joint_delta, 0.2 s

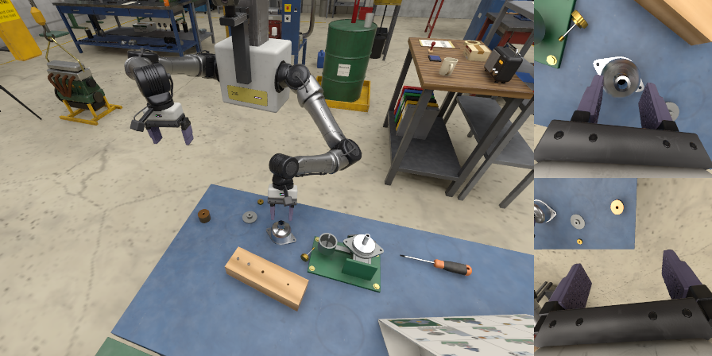R joints 108 6 -90 61 -75 95 42, 604 24 361, 4 7 -100, 26 -96 -5, 94. L joints 38 48 -31 106 -140 95 49, 564 369 112, 41 14 -90, 32 -95 0, 48. Torso joints 349. Base. Camera 1057 555 787, -65 -31 -69, -41 91 -2

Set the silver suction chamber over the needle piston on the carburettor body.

L495489489463484466487500
